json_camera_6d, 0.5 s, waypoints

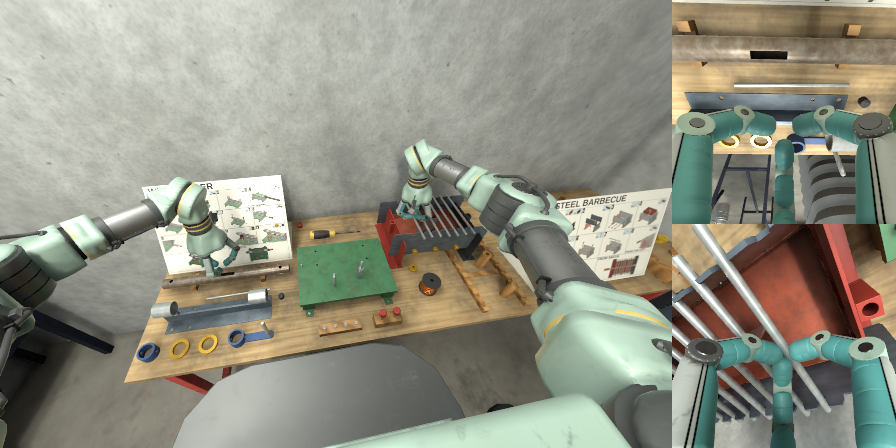R 272 -25 807, 17 66 73, -60 -52 61, 5, tips 0 -10 131, 12 6 132, -6 2 132. L -331 125 669, 2 77 64, 76 -43 48, 18, tips 0 17 133, 15 -8 132, -15 -8 132. Base. Camera 1522, 0 -69 -72
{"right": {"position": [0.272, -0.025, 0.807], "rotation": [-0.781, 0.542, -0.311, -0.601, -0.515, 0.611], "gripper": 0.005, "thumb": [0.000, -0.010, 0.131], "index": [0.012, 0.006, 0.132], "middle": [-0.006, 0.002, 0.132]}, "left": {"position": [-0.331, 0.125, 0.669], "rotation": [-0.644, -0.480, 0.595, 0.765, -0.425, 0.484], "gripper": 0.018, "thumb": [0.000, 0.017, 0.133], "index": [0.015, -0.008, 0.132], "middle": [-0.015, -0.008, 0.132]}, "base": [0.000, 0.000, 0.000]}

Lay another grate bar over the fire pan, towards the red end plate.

{"right": {"position": [0.273, -0.025, 0.806], "rotation": [-0.781, 0.543, -0.311, -0.601, -0.515, 0.611], "gripper": 0.018, "thumb": [0.000, -0.016, 0.132], "index": [0.014, 0.008, 0.132], "middle": [-0.015, 0.009, 0.133]}, "left": {"position": [-0.330, 0.127, 0.671], "rotation": [-0.644, -0.480, 0.596, 0.765, -0.425, 0.485], "gripper": 0.018, "thumb": [0.000, 0.017, 0.133], "index": [0.015, -0.008, 0.132], "middle": [-0.014, -0.008, 0.132]}, "base": [0.000, 0.000, 0.000]}
